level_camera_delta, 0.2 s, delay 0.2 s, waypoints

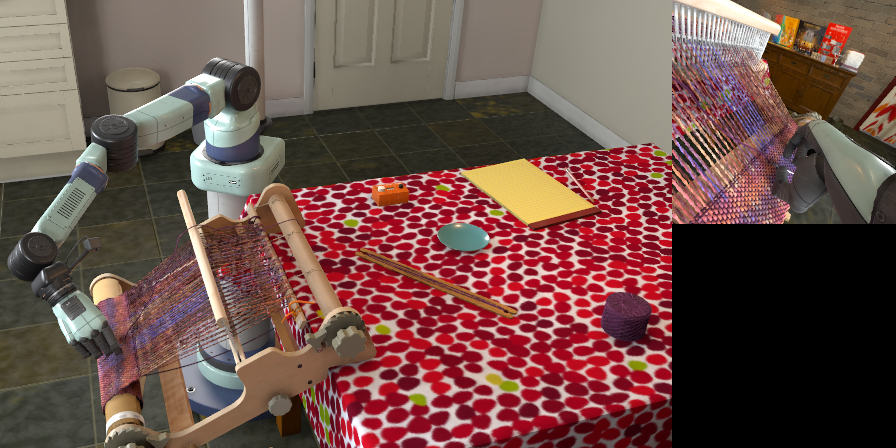R -391 1002 1152, 41 91 6, 52 -18 -83, 5, tips 18 32 107, 18 61 108, 7 43 74, -10 40 66, -22 39 60. Camera 1731, 2 52 85, 100 -3 0

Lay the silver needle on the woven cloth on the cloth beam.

R485467506500501500527t498482503i497519502m500500500r500501500l500500500
